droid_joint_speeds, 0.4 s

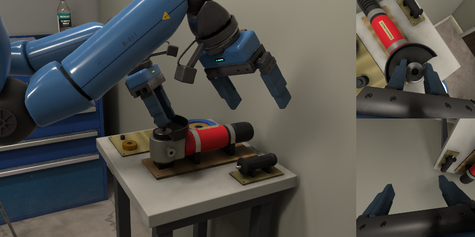R joints 9 7 122 0 -93 -30, 553 -288 247, 57 -9 -82, -27 92 -28, 94. L joints -26 5 104 9 -81 163, 496 -28 131, 34 -34 -88, -69 -72 1, 37. Torso joints 841. Base. Camera 157 -781 449, 41 83 -36, 90 -44 2

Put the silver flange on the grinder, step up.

[0.00, 0.00, 0.00, 0.00, 0.00, 0.00, 0.00, 0.00, -0.01, -0.11, 0.00, 0.12, -0.02, 0.71, 0.000, 0.000, 0.000, 0.000]
